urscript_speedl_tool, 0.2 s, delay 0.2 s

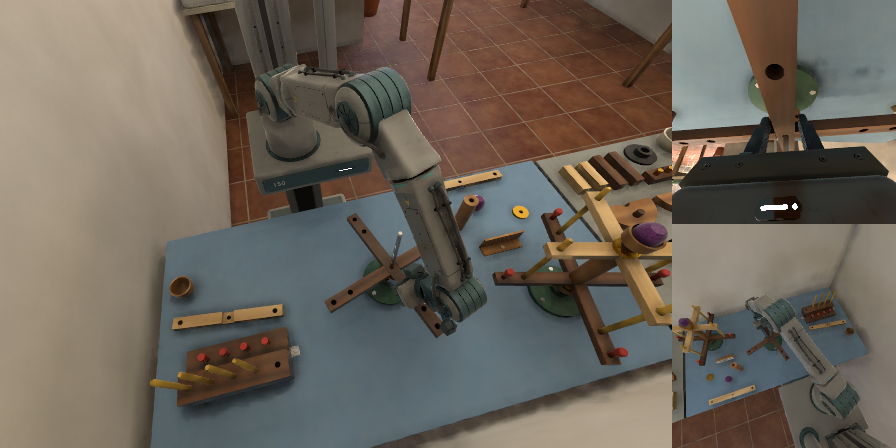R 126 706 282, -29 83 48, -86 0 -52, 40. Base. Camera 799, -4 84 54, 100 5 0

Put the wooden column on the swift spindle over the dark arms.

speedl(in_tool([-0.001, -0.003, -0.083, 0.00, 0.00, 0.00]), a=5)
rq_move(163)
set_base([0.000, 0.000, 0.00])
